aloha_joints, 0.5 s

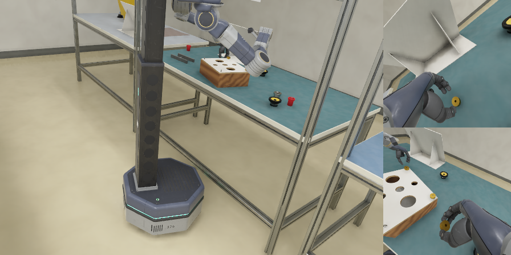R joints 24 58 -73 88 59 -70 33, 484 33 998, -31 22 -93, 85 49 -17, 18, tips 16 29 124, 25 62 126, 7 63 125, -10 43 56, -22 41 51. L joints 69 71 -103 46 79 -31 9, 543 595 876, 0 0 -100, -91 -42 0, 38, tips 15 -20 125, 24 -73 126, 6 -73 125, -10 -40 66, -21 -39 59. Torso joints 669. Base. Camera -399 -1528 1502, 30 83 -48, 95 -28 10
[1.212, 1.245, -1.802, 0.811, 1.386, -0.540, 0.151, 0.39, 0.015, -0.020, 0.125, 0.024, -0.073, 0.126, 0.006, -0.073, 0.125, -0.010, -0.040, 0.066, -0.021, -0.039, 0.059, 0.417, 1.012, -1.272, 1.538, 1.034, -1.230, 0.582, 0.19, 0.016, 0.029, 0.124, 0.025, 0.062, 0.126, 0.007, 0.063, 0.125, -0.010, 0.043, 0.056, -0.022, 0.041, 0.051, 0.669, 0.000, 0.000, 0.000]

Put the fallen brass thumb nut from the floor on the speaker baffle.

[1.212, 1.245, -1.804, 0.811, 1.382, -0.538, 0.155, 0.40, 0.015, -0.020, 0.125, 0.024, -0.073, 0.126, 0.006, -0.074, 0.125, -0.010, -0.041, 0.065, -0.021, -0.039, 0.059, 0.400, 1.058, -1.394, 1.666, 0.854, -1.184, 0.496, 0.04, 0.018, 0.042, 0.120, 0.023, 0.053, 0.123, 0.006, 0.059, 0.123, -0.010, 0.043, 0.055, -0.021, 0.041, 0.051, 0.669, 0.000, 0.000, 0.000]
